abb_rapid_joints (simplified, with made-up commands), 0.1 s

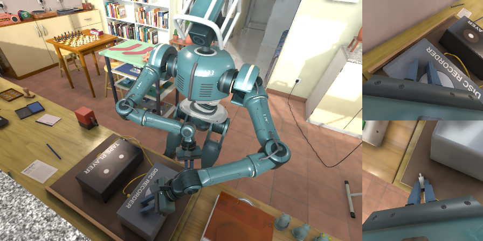R joints 66 4 -100 106 -140 77 71, 343 114 27, 33 26 -91, 60 -80 -1, 11. L joints 70 35 -83 84 -99 36 -10, 603 59 111, 44 -60 -67, -81 -59 -1, 22. Torso joints 382. Base. Camera 801 280 767, -68 -33 -66, -48 88 5
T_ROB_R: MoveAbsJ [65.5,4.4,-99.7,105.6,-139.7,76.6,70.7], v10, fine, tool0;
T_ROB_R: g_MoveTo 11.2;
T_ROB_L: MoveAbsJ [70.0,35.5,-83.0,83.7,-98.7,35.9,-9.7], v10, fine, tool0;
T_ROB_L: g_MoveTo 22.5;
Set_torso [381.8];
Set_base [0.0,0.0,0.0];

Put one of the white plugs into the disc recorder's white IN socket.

T_ROB_R: MoveAbsJ [65.3,4.2,-99.8,105.3,-139.6,76.1,70.6], v30, fine, tool0;
T_ROB_R: g_MoveTo 0.0;
T_ROB_L: MoveAbsJ [69.9,35.5,-83.1,83.6,-98.7,36.0,-9.8], v30, fine, tool0;
